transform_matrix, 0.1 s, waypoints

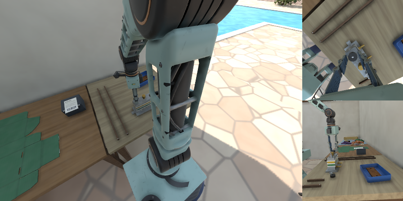R 388 -49 146, 0 1 -100, 93 -36 0, 43. Camera -16 94 625, 54 -34 -77, -54 -84 0
matrix: 0.357 0.934 0.001 0.388 0.934 -0.357 0.007 -0.049 0.007 -0.002 -1.000 0.146; gripper: 0.043

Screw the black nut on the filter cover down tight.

matrix: -0.142 0.990 -0.003 0.388 0.990 0.142 0.006 -0.049 0.006 -0.002 -1.000 0.146
